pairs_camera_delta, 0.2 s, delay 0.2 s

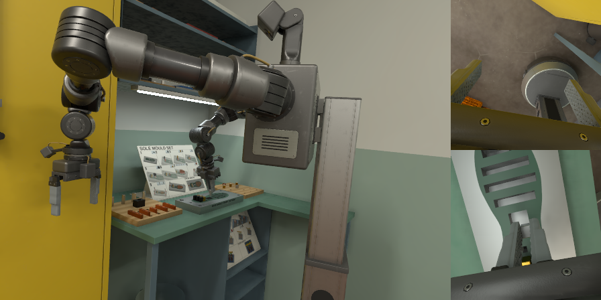R -70 195 1432, 13 92 36, 81 12 -58, 12. L -392 144 753, -8 99 9, 33 -6 94, 110. Base. Camera 409, 8 -99 -9

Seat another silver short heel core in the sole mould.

R: position x=-20 y=+9 z=-33 rotation rx=-0.2 ry=-0.1 rz=+0.2 grip=-12 | L: position x=+0 y=+0 z=+0 | base forward=+0 left=+0 turn_left=+0.0
